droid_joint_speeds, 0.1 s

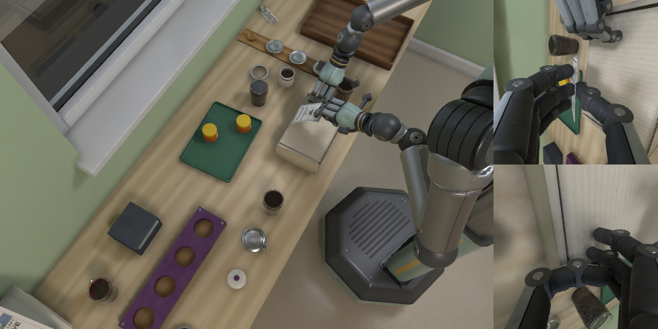R joints 71 12 -111 70 -38 12 39, 501 76 88, -12 50 -86, -32 80 51, 0, tips 0 21 109, 23 28 146, 0 20 146, -23 23 147. L joints -27 11 -37 128 53 -36 -7, 424 153 187, 81 8 -58, -56 -20 -80, 0, tips 0 6 148, 23 -11 146, 0 -7 146, -23 -11 147. Torso joints 871. Base. Camera 57 777 1288, 32 -27 -91, -65 -76 0

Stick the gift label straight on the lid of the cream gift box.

[0.00, 0.00, 0.00, 0.00, 0.00, 0.00, 0.00, 1.00, 0.000, 0.000, 0.000, 0.000, 0.000, 0.000, 0.000, 0.000, 0.000, 0.000, 0.000, 0.000, -0.09, 0.17, -0.09, -0.28, -0.14, 0.68, 0.36, 1.00, 0.000, 0.000, 0.000, 0.000, 0.000, 0.000, 0.000, 0.000, 0.000, 0.000, 0.000, 0.000, 0.000, 0.000, 0.000, 0.00]
